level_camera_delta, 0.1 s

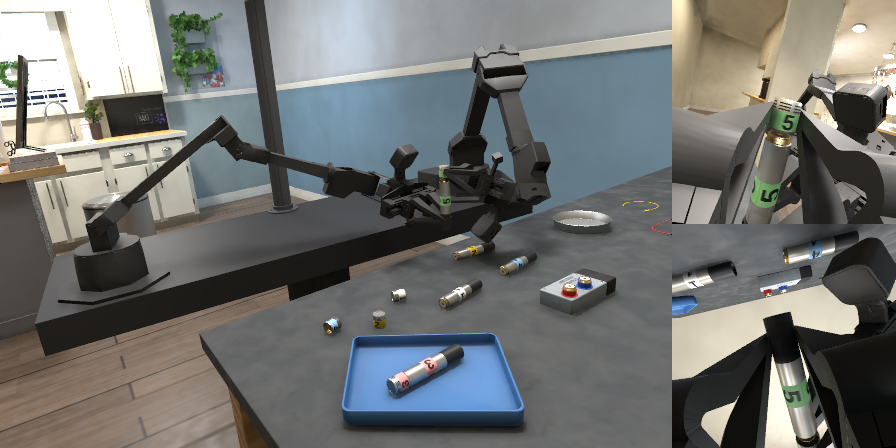R 186 268 864, 65 25 -72, 74 2 67, 19. L 194 181 862, -92 -35 -19, -20 0 98, 19. Camera 370, -3 29 96, 99 10 0

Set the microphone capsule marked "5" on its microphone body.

R500500500500500500490 L500501500500500500490
